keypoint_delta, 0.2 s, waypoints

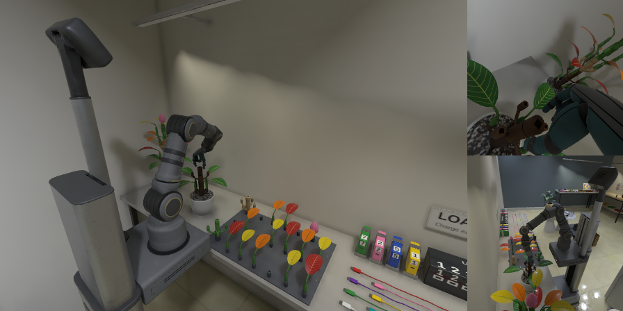R -191 445 1089, 0 100 0, -82 0 58, 31, tips 13 10 105, 13 69 105, 5 37 62. Base. Camera 715, -1 34 94, 100 2 0

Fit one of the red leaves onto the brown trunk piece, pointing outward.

R500478500497501503504501497t500501500i500501500m500500500 B500500500
